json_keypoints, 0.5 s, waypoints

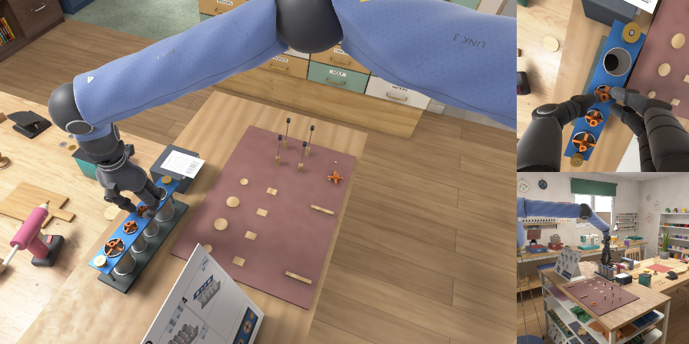R 917 24 142, -3 -6 -100, -83 -56 6, 23, tips 0 -24 177, 15 22 178, -15 22 178. Base. Camera 366 212 909, 41 -49 -77, -75 -66 2
{"arm": {"points": [921.3, 31.3, 261.9, 935.2, 36.5, 140.8, 899.3, 12.2, 143.5], "thumb": [0.0, -23.6, 176.7], "index": [15.2, 22.4, 177.9], "middle": [-15.2, 22.1, 178.0]}, "base": [0.0, 0.0, 0.000]}

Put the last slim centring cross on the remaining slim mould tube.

{"arm": {"points": [918.7, 30.1, 261.0, 932.6, 34.9, 139.9, 896.1, 11.9, 142.6], "thumb": [0.0, -22.3, 176.7], "index": [15.2, 20.9, 177.9], "middle": [-15.2, 20.7, 178.0]}, "base": [0.0, 0.5, 0.000]}
